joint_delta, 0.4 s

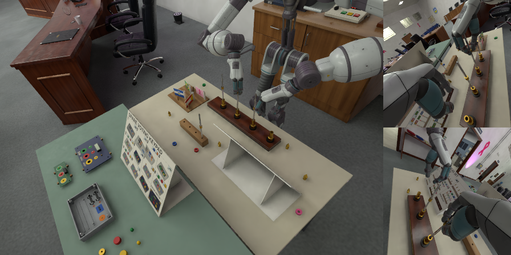R joints 44 25 -60 125 29 -80 28, 481 111 233, 5 3 -100, 69 72 6, 2, tips 22 46 153, 34 72 155, 9 65 154. L joints 74 84 -89 123 79 -36 -6, 497 341 240, 1 0 -100, -72 69 -1, 26, tips 22 -35 153, 34 -81 154, 9 -81 154. Torso joints 566. Base. Camera 1160 815 1017, -31 -61 -73, -80 58 -14

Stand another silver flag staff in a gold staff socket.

R497501499499497504499498t503507498i498492497m500502500 L500500500500500500500501t500500500i500500500m500499500 B500500500
